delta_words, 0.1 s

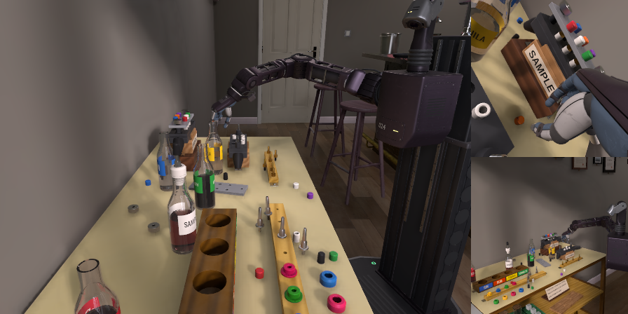R -63 325 1205, -10 99 13, -94 -5 -35, 16, tips 12 20 104, 13 59 105, 5 36 62, -9 34 55, -18 33 50. Base. Camera 1245, 0 35 94, 100 1 0

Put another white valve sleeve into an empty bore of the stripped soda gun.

R left 20 down 18 away 16 tipnear 3 cw 9 tipright 1 close 1t500500500i500499500m500501500r500500500l500500500 B500500500
